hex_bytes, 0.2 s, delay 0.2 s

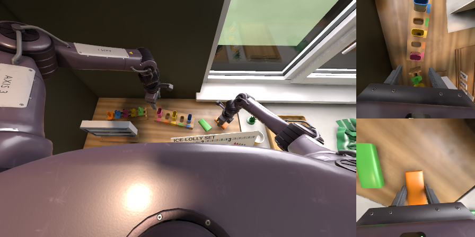R 300 830 334, 3 100 -3, 76 0 66, 46. L -123 631 380, 0 100 0, -21 0 -98, 68. Base. Head 0 66. Camera 848, 0 92 40, 100 0 0

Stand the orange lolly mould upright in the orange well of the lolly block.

80D7F073783481D870AC180E7EE76484B86281D60F800800800800800
